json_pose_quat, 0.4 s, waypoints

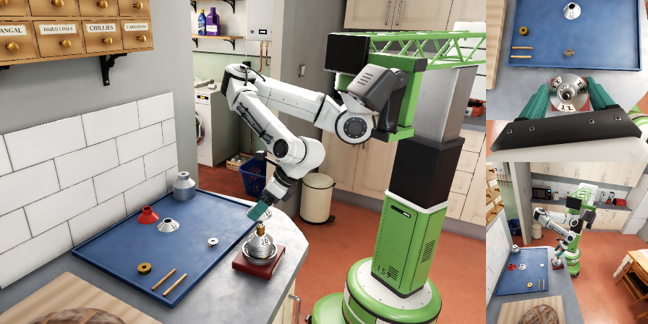R 660 -15 181, 37 -41 -84, -74 -67 0, 72. Base. Camera 1120 692 689, -46 -79 -40, -87 50 1
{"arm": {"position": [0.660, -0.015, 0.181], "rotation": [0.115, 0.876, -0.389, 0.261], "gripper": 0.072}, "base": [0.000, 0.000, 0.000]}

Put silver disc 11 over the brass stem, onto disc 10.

{"arm": {"position": [0.659, -0.005, 0.147], "rotation": [0.116, 0.874, -0.392, 0.261], "gripper": 0.067}}
